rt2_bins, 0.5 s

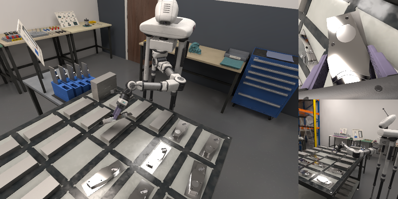R 894 -95 111, 66 -22 -72, -70 -52 -48, 68. Base. Camera 1590 329 820, -78 -23 -58, -32 94 6

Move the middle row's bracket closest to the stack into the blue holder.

0 101 58 144 179 119 76 120 128 128 128
